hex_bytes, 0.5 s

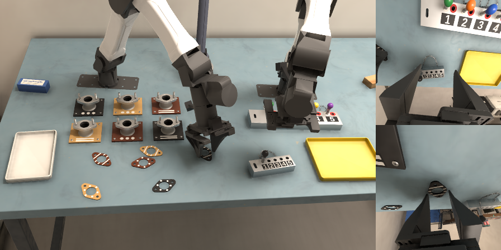R 94 779 726, 24 87 -43, 87 0 49, 46. L 294 681 756, 2 100 4, 100 -2 -4, 75. Camera 793, 4 68 73, 100 -6 0

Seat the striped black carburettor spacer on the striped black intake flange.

7F08078097F87FE7EDA11800800800800800800000
